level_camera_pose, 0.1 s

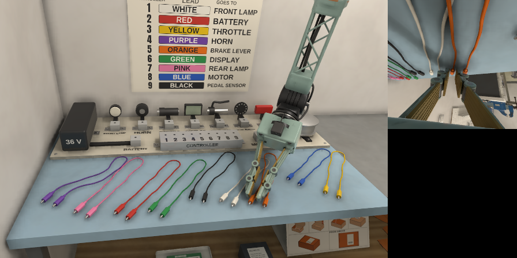R 212 537 619, -41 57 -71, 86 0 -50, 19. Base. Camera 1414, 3 49 87, 100 -6 0
R553634405459557429586500450019 B500500500

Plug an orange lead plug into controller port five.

R553635405458557429586500449010
